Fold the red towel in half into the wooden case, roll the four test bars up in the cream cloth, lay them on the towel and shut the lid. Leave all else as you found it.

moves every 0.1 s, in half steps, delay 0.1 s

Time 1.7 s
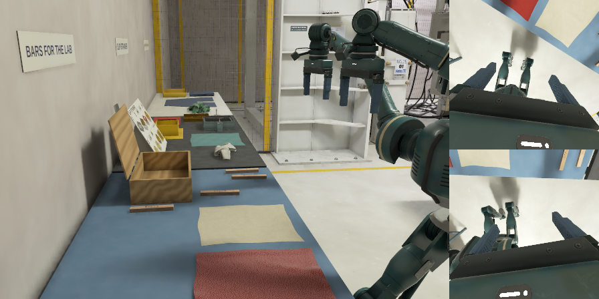C516 R582548584501600500464500593110e640522621 L589543497500600500464500593110e650523469

hold
B504500497
B515500488
B530501477
B544501467
B553500459
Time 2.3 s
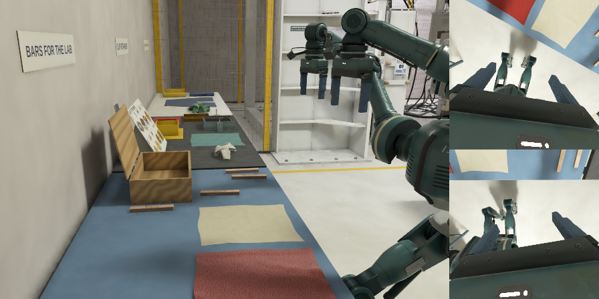C516 R579547586500600500467500595110e638522621 L583543498500600500467500594110e642523469

B558499455
B559499453
B556500456
B548500463
B537500471
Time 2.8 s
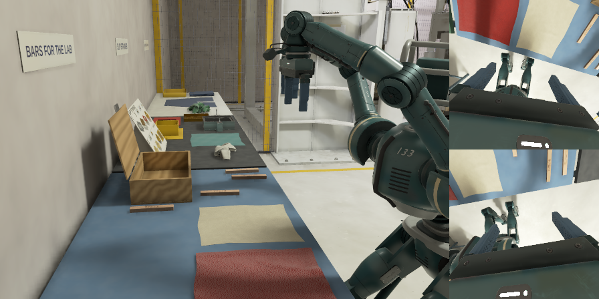C516 R558548594501600500485500599110e625522618 L547543507500600500484500599110e604523468

B523500481
B509500492
hold
hold
B501500499
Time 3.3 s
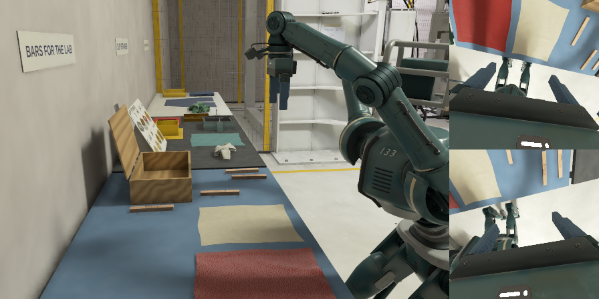C516 R554547597501600500489500599110e619522618 L538543511500600500489500599110e589523469

R499502504498502500500
R501506512496504501500
R505510521495508503500
R507512529491512504500
R506518535489514505500
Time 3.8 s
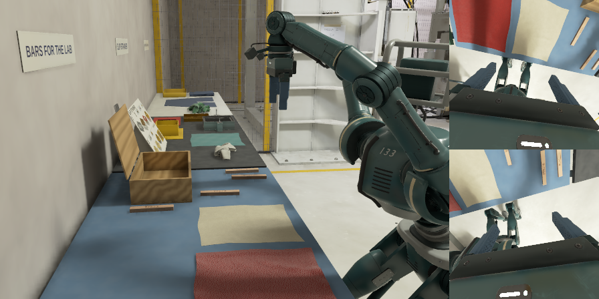C516 R554549600500600498493502600110e621524621 L538543511500600500489500599110e589523469

R507526539487516505500
R510532541483518506500
R508538541481518507500
R503548536479518505500
R499556529476518504500e509576553
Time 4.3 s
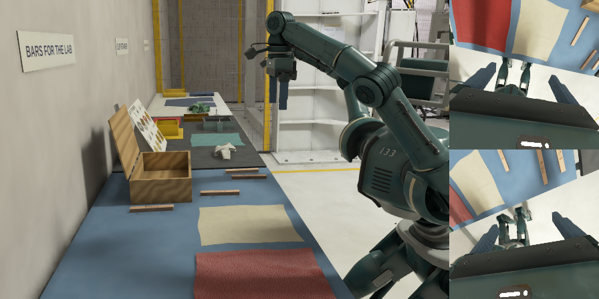C516 R556557611492598482510519598110e627535632 L538543511500600500489500599110e589523469

R493560520476516504500e502586553
R487564505474512502500e495590547
R481568488474510502500e485594541
R473566474474506502500e473598535
R468562454473502500500e459596526
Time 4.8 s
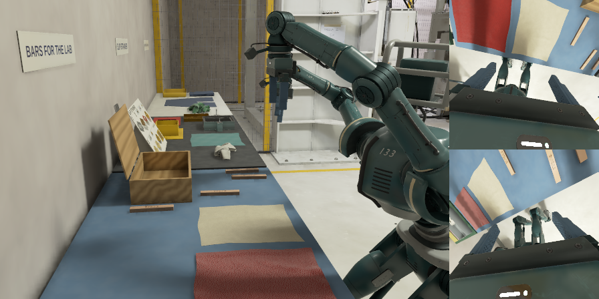C516 R554573613486592462520540589110e627559645 L538543511500600500489500599110e589524469

R464556435475498500500e446592517
R463548416478494501500e434586510
R466538401482490500500e423582496
R473536387487486497500e412570484 Le500500500
R479538379495484495500e406552475
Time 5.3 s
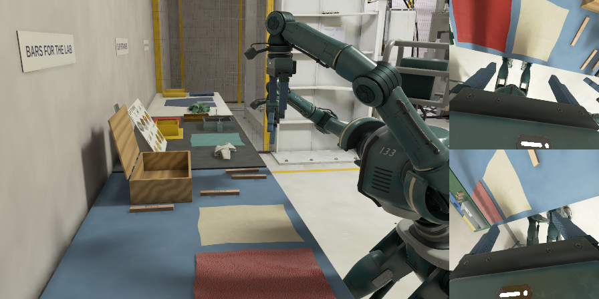C516 R544588591489580441517560578110e610583649 L538543511500600500489500599110e589523469

R492542381506484492500e406536469
R504550396516486490500e415518465 Le500498500
R510552423524490490500e430504465
R516556445531494493500e446494472
R517554461534496494500e452488472
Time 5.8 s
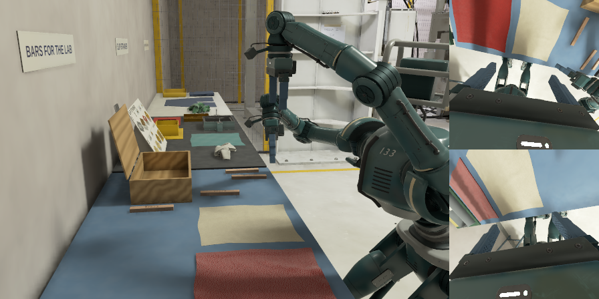C516 R544601564503588452511547587110e587592640 L538543511500600500489500599110e589523469

R516548472532496496500e459484475
R514542480533496498500e464482478
R511538487531498501500e468482479
R510532491528498504500e473484480
R509524496524498505500e477484481
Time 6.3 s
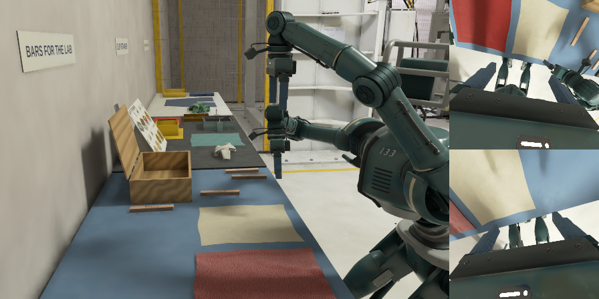C516 R548613558505598481509518598110e575587633 L538543511500600500489500599110e589523469

R506520499522500505500e480486484
R504516499517500504500e486486485
R504512501513500503500e489486488
R504508501511500504500e492490494
Re495496495
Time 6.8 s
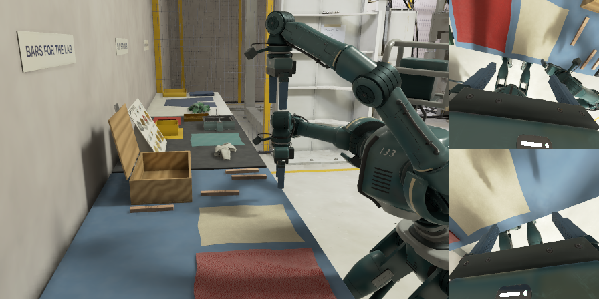C516 R550618557501600497508503600110e570583628 L538543511500600500489500599110e589523469

R500502500
hold
hold
R489504470500514500493 L496530464500484500493
R478506442500528500486 L491560430500468500486
R472508425502532500500e449486440 L489572410502462500500
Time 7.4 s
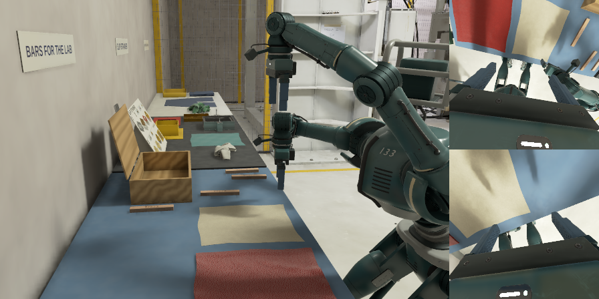C516 R549619556500600499512501599104e568583626 L538545509500600499485501599108e589523465

R473508428500534500493e457470440 L488570416500464500490
R473508430500534502500 L489570418500464500500
R473508430500534502493 L490570416500462500493e518504428
R473508428498532500500 L490570416500462500500e512512429
R473508430498534500493 L489568418500464500493e502526423
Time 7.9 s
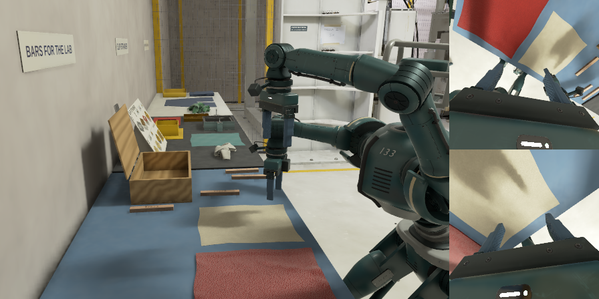C516 R542621536500600501542499591082e556579608 L535565485500600500452500587082e594522440

R473508430498534500500 L488570416500464500500e495540421
R473508430500532502493 L488570416500464500493e501540428
R473508430500532502500 L488570416500462500500e502544430
R475508430499534502494 L489568418500462500493e502548432
R473508430498534500500 L488570416500464500500e503554434
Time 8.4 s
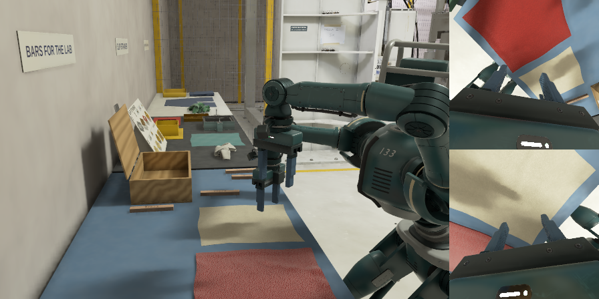C516 R535623517500600501568499573068e549578589 L532584463500600500424500565068e594532420

R473508430498532500493 L489568418500464500493e504556439
R473508430500532500500 L489570418500464500500e505560443
R473508430500534502493 L489570418498464500493e511554450
R473508430499534502500 L488570416500462500500e512552456
R475508430499532502493 L488570416500462502493e511552460
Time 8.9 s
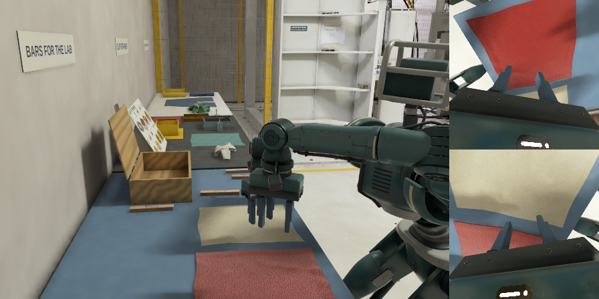C516 R528626497501600501588499548048e547578569 L529604440500600500407500536047e595547404

R473508430500532500500 L488570416500464500500e512552464
R473508430500534500493 L490570416500464500494e511552469
R473510430499534502500 L490570416498462500500e512550472
R476508436499530502500 L490564424498466500500e508536482
R484504461499518502500 L493540452500480502500
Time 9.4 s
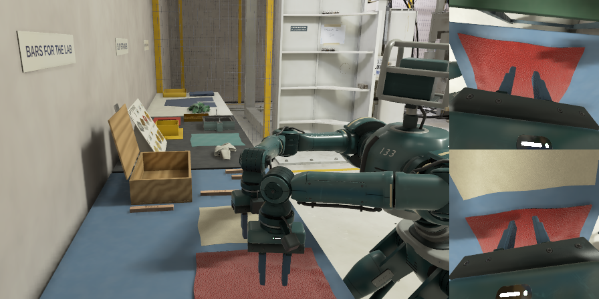C516 R521628480501600501598499520034e551579546 L527621419500600501400500504035e598561394

hold
R498500500 L500500500498498500500
R500500500500500500500
hold
L500498500
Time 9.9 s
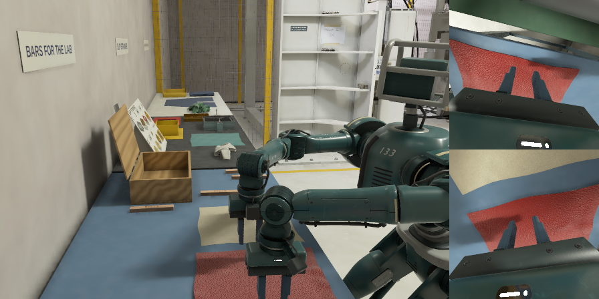C516 R519629473500600500600500509034e554579539 L526629411500600500400500491035e599564393

hold
hold
R509518502 L503518505500502500500
R517534504 L507536511
R518540506 L509542510e502528491
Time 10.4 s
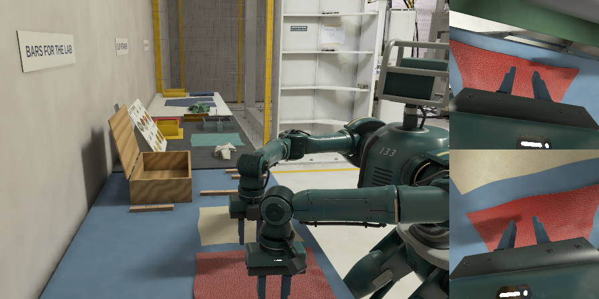C516 R520630473500600500600500509034e554579539 L526630411499600500400499491035e599564393

R514536507 L508534508
R511532504 L505530505
R507526502 L503524503
R502520501 L502522501
R500516500 L500518500
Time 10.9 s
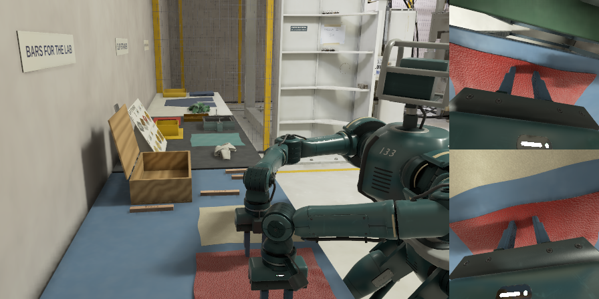C516 R523639474500600500600500509034e552584543 L528639413500600500400500492035e599569392

R500512500
R500512500
R500512500500502500490 L500508500502500500490
L500508500502500500490
R500512500502500500500 L500508500500500500490
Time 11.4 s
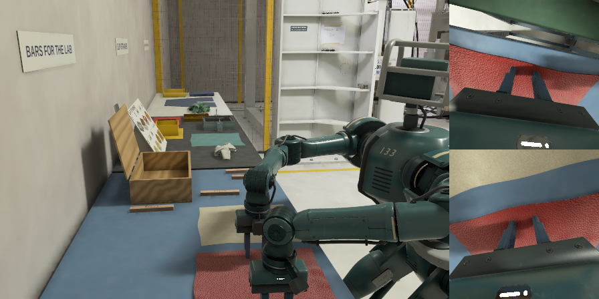C516 R523640474500600500600500509033e552585544 L528640414499600500400499492033e599569392

R498512500502500500497 L498508500500500500497
hold
hold
R498512500500500500490 L500508500500500498490
R498512500500500500490
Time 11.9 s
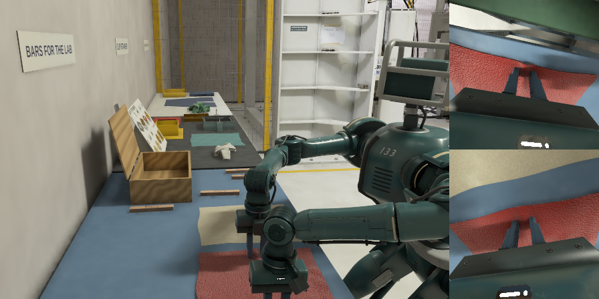C516 R523640474500600500600500508023e552585543 L528640414499600500400499492022e599570392

R498514499502500500496 L500508500500500500496
hold
hold
R498514500500500500500
R498514500500500500494 L500508498501500498495
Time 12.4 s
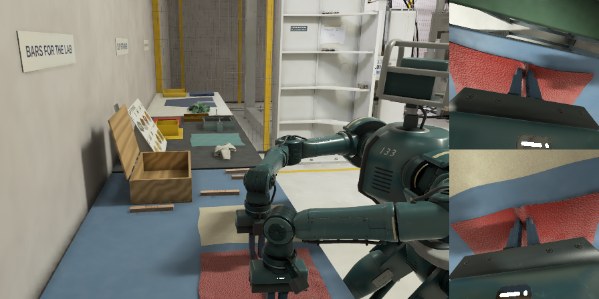C516 R523640474500600501600500508011e552585543 L528640414499600500400499492010e599569392

R498514500500500500494 L500508500501500498495
hold
R498514499
hold
R498514500500500500490 L500508500500502500490
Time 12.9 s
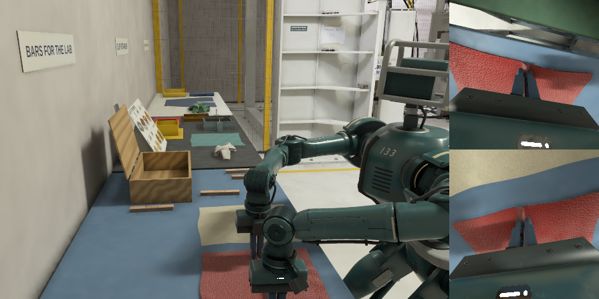C516 R524640474500600500600500509005e552585543 L528640414499600500400499491005e598570392

hold
L500508500500500498500
hold
R498514499
hold
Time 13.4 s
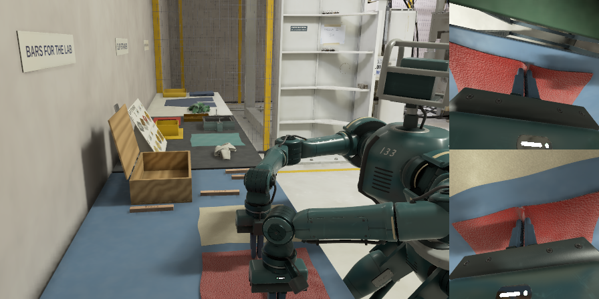C516 R524640474500600500600500509005e552585543 L528640414499600500400499492004e598569392

hold
R500482498 L500478500
R500450500 L500446502
R500428502 L501426504
R501422506 L501422506
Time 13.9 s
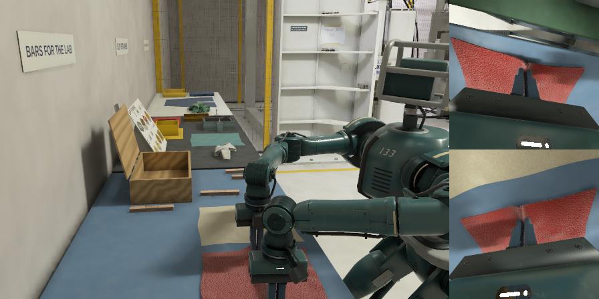C516 R523633474500600500600500508004e552582543 L528633414500600500400500492004e599568392

R497420513 L496422511e498466511
R495416522 L493416522
R491412531 L491412531
R488410536 L488412538
R484414543 L486416544500500502500
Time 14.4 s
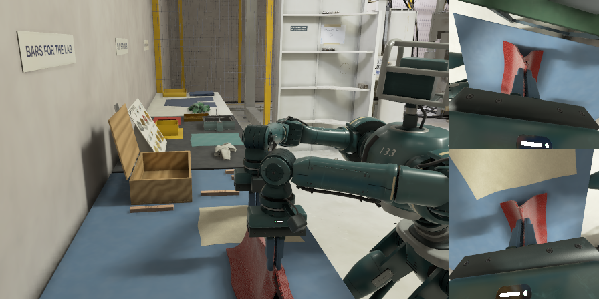C516 R522610479500600500600500509004e552570546 L526610420500600500400500492004e598559395

R482420554501500504500 L484420553501500504500
R478432563500500508500 L480432564499500506500e478460538
R474446572498500511500e497460566 L476446574498500511500
R472458581499498513500e498464579 L474458582499498513500
R470464588499498515500 L472464589499498515500
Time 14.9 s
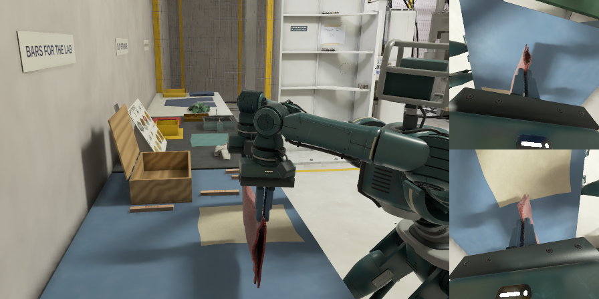C516 R516592496493600500599507509004e552559558 L521591437493600499401493492004e592550404

R468468590499500515500 L470468589500500516500
R468468590498500517500 L470470589500500518500
R469468592498498517500 L470468591498498519500
R469468592500498516500 L471468593498498517500
R467468592500500516500 L471468593500500516500e478472563
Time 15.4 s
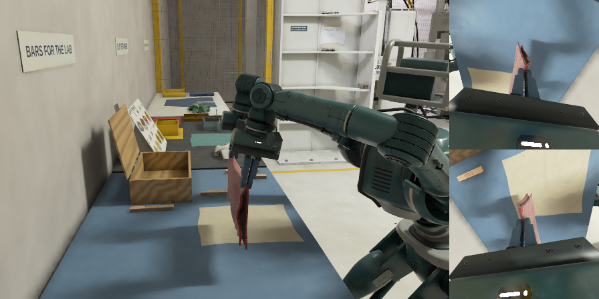C516 R507583521479598497597522510004e553555581 L513582461478598497403478491004e585543417

R468468590500500516500 L470468591500500518500
R468468590500500516500 L470468591498498519500
R468468590498500517500 L470470591498498517500
R468468590498498517500 L470468589500500516500
R471470585500498516500 L473470585500500516500
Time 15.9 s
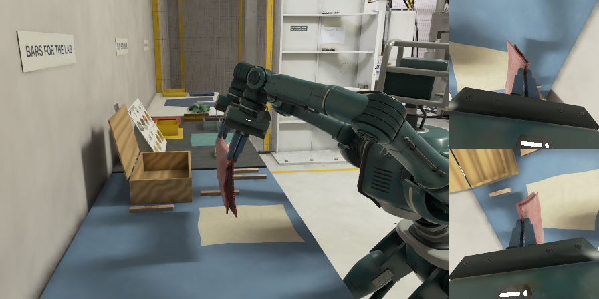C516 R498574545464593496593536510004e558554600 L504574486464593496407464490004e579537436

R482482554500500510500 L484482553499500513500
R494494516 L494494518
hold
R500500498
hold
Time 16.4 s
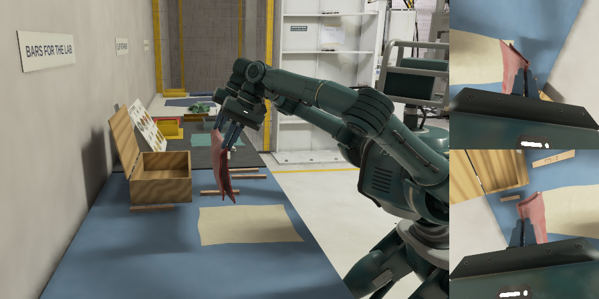C516 R494570554458591496590542510004e561555607 L501570496458590496410457490004e577535446

hold
hold
B501499500
B502496500
B504491500
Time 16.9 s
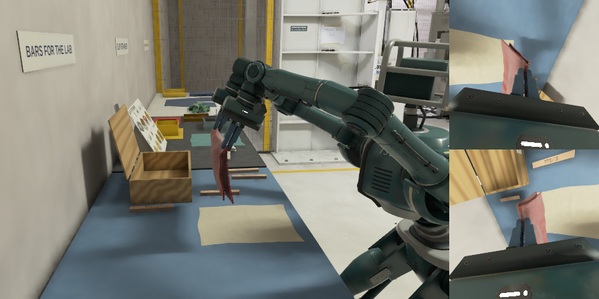C516 R494570554458591496590542510004e561555607 L501570496458590496410457491004e577535446

B506486500
B509481500
B511477500
B512473500
B513470500
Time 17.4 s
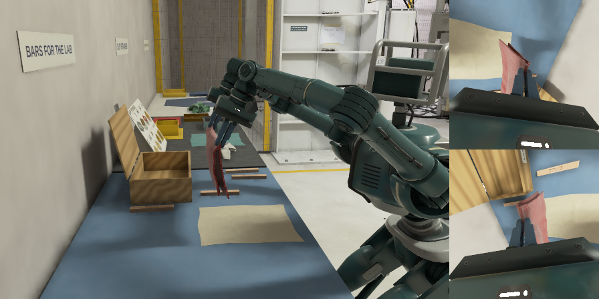C516 R489571564459591496590542510004e556555615 L496570505458590496410457491004e572535454

R500500502499500502500 B515468500
B516466500
B517465500
B517464500
B517463499
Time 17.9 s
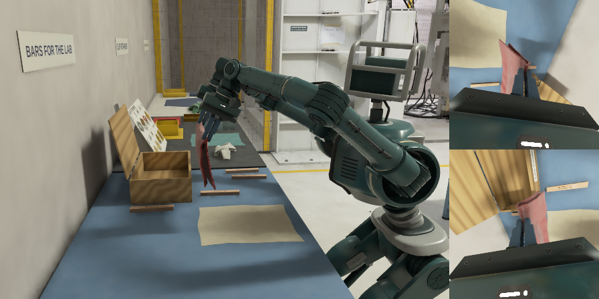C516 R478571582458591495590542510004e547555633 L485570523458590496410457491004e562535471

B516463499
R500500500 B516465500
B516467500
B515469500
B513472500
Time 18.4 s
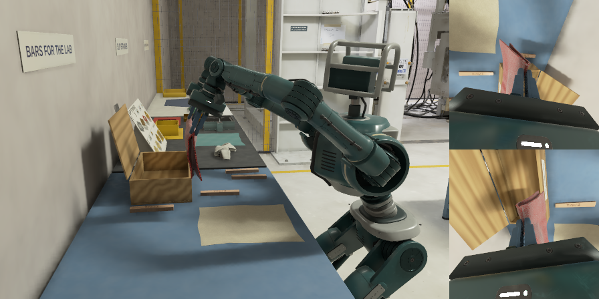C516 R468571600458591495590542510004e536555651 L474570541458590496410457491004e551535490

B511475500
B509479500
B508483500
B506487500
B504492500
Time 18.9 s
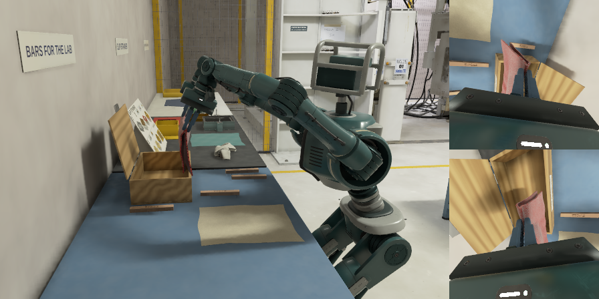C516 R461571611458591495590542510004e529555663 L468570553458590496410457491004e544535502

hold
hold
B500499500
B501498500
B501497499
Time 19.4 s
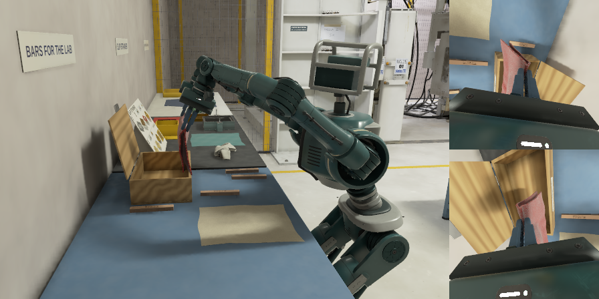C516 R460570612458591496590542510004e527555666 L467570554458590496410457491004e542535504

B502496499
B502495500
B503494501
B503494500
B503493500
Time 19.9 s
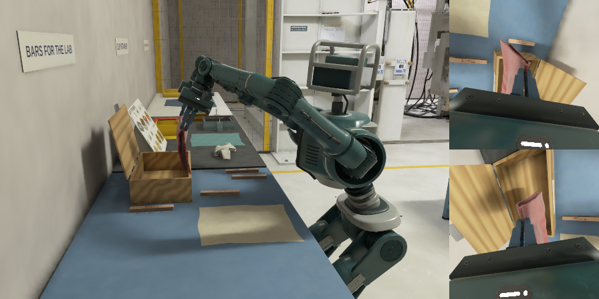C516 R459571615458591496590542510004e526555668 L466570556458590496410457491004e541535506

B503493500
B503492500
B504492500
B504491500
B504491500
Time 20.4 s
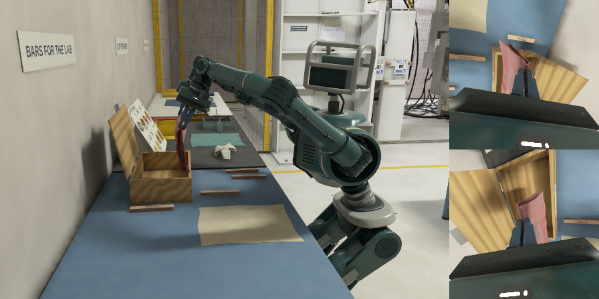C516 R457571619458591496590542510004e524555672 L464570560458590496410457491004e539535510

B504491500
B505491500
B505490500
B505490500
B504490500
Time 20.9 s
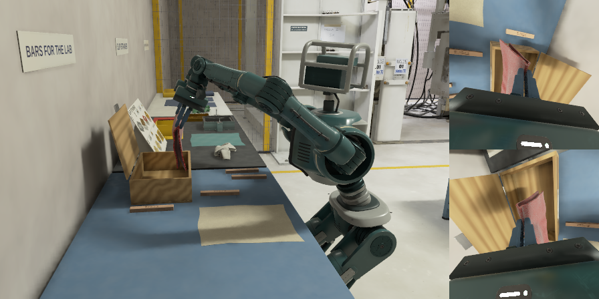C516 R454571624458591496590542510004e521555676 L460570565458590496410457491004e536535515

B504490500
B504491500
B504491500
B504491499
B504491500
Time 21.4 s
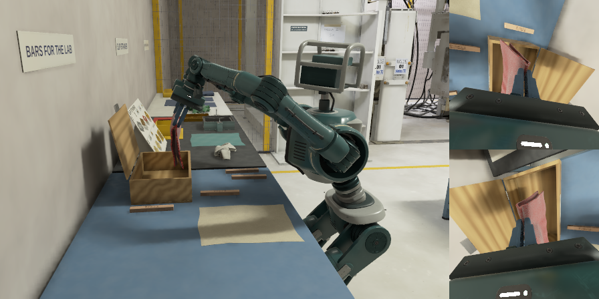C516 R451571629458591496590542510004e518555681 L458570570458590496410457491004e533535520

B504492500
B504493500
B503493500
B503493500
B503494500
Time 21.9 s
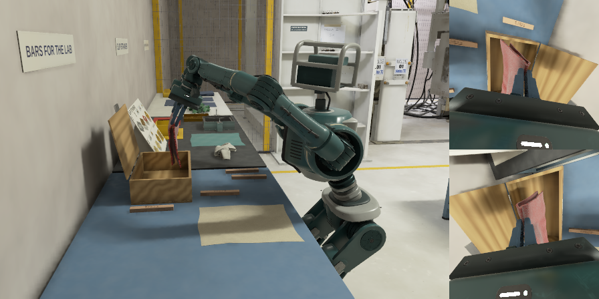C516 R449571633458591496590542510004e516555686 L455570574458590496410457491004e531535524

B503495500
B502496500
B501497500
B501497500
hold
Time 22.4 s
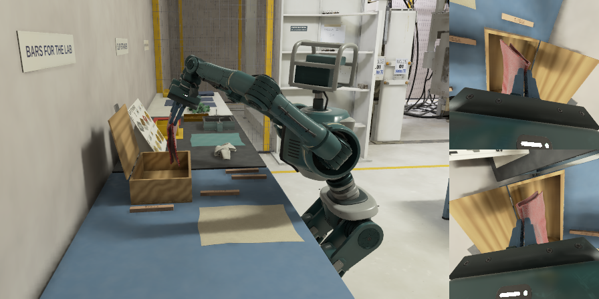C516 R447571635458591496590542510004e514555688 L454570577458590496410457491004e529535526

hold
hold
hold
hold
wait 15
R465516500500500502500 L465518500500500502500
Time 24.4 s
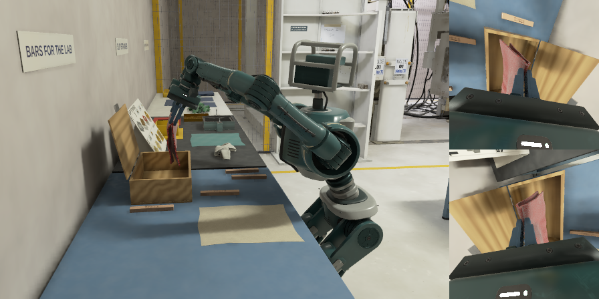C516 R447571636458591496590542510004e514555689 L454570577458590496410457491004e529535527

R428534501499500504500 L428534499499500504500
R412544501499500504500 L411544499499498504500
R416540502499500506500 L416542500499498506500
R424538502500500508500 L424542500
R430546500500500508500 L430546498499500506500
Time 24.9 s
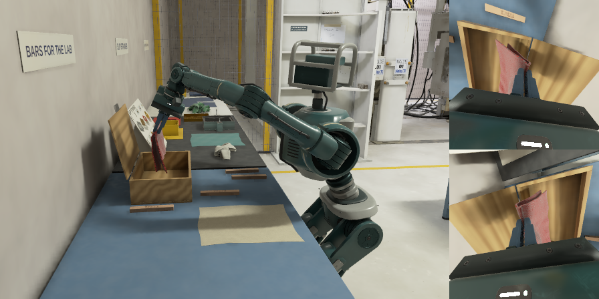C516 R430579636456590495589544509004e509559681 L437579577456589495411455490004e521544536

R442552499499500506500 L440550498500500508500
R456554498499500506500 L454554499499500506500
R473554498 L471556499499500504500
R488554501499500504500 L488554501499500504500
R502548501500500502500 L504548499
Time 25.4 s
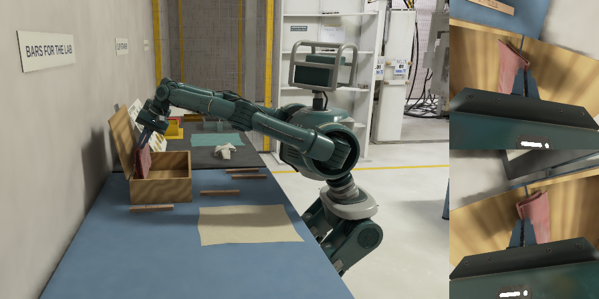C516 R417593635452588495587548509004e505566676 L423593576452588495413452491004e516557545

R517542502 L519542502500500498500
R533536502501500494500 L532534503501500494500
R542532504500500490500 L542530504502500491500
R548530505501500487500 L548530505502500489500
R550532504501500487500 L550532504501500487500
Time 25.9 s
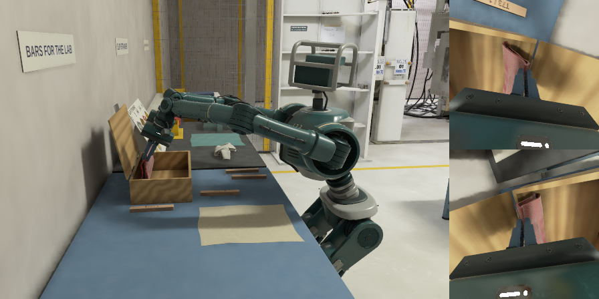C516 R423604636455589495589545510004e506571683 L429604577454589495412454490004e516557536

R548536505501500485500 L548536505503500485500
R547540505500500484500 L548538505502500483500e503498485
R547542505502500483500 L547542505502500481500
R544544504502500481500 L545542506502500481500
R542544504501500479500 L542544504501500479500
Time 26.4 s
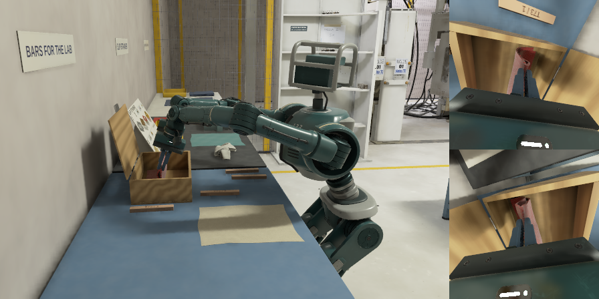C516 R435613637466594496593535510004e509575690 L441613578465594496407465490004e516556530

R540544503503500479500 L540544505501500479500
R536542504503500479500 L536542504504500481500
R532540503501500479500 L532542503503500479500
R527540502502500481500 L528540504502500481500
R523540503502500483500 L524538505502500483500
